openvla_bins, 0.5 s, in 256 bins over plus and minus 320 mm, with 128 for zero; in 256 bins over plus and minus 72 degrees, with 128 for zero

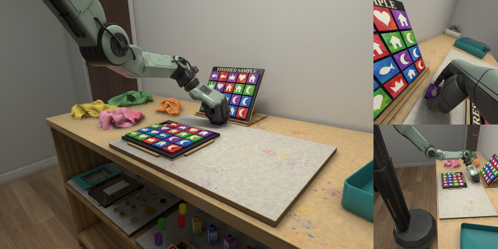R 127 -25 993, 25 79 57, 80 16 -57, 26, tips 19 24 149, 20 87 150, 8 52 90, -14 49 80. Base. Camera 348, -5 -94 -33

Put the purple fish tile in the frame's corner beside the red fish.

122 116 123 126 129 127 20 128 129 128 128 127 128 128 128 126 128 128 126 128 128 128
